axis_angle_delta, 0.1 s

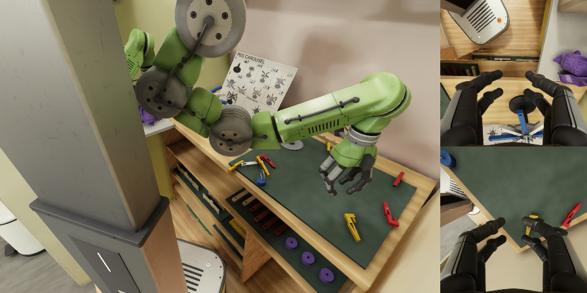R 149 -521 134, 0 0 -100, 39 -92 0, 27, tips 18 -21 146, 18 21 147, -18 21 146, -18 -22 146. L 365 140 156, 10 -6 -99, 56 83 0, 38, tips 18 27 147, 18 -27 147, -18 -27 147, -18 27 147. Base. Camera -326 -342 558, 76 25 -60, 31 -95 0

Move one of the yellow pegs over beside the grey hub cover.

right position: 0.0 -0.2 -0.1; gripper: 2.6; thumb: 0.0 0.0 0.0; index: 0.0 0.0 0.0; middle: 0.0 0.0 0.0; ring: 0.0 0.0 0.0
left position: 0.0 -0.2 0.0; thumb: 0.0 0.0 0.0; index: 0.0 0.0 0.0; middle: 0.0 0.0 0.0; ring: 0.0 0.0 0.0
base: -0.1 1.0 1.8
